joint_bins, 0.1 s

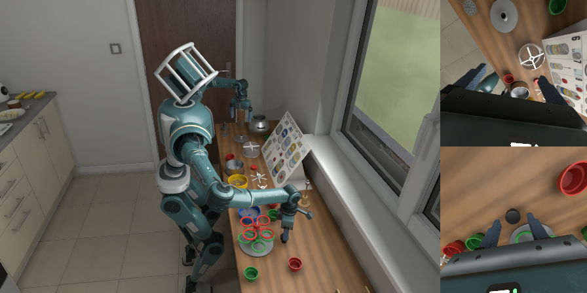R joints 69 75 -85 93 -96 75 -142, 422 -452 63, 0 0 -100, -34 -94 0, 56. L joints 92 75 -80 126 -83 99 -78, 349 303 233, 0 1 -100, 77 -64 -1, 110. Torso joints 412. Base. Camera 80 -1322 1057, 7 85 -53, 99 -10 -3

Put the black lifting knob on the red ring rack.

125 126 127 126 127 124 128 129 128 128 128 128 128 128 128 255 128 128 128 128
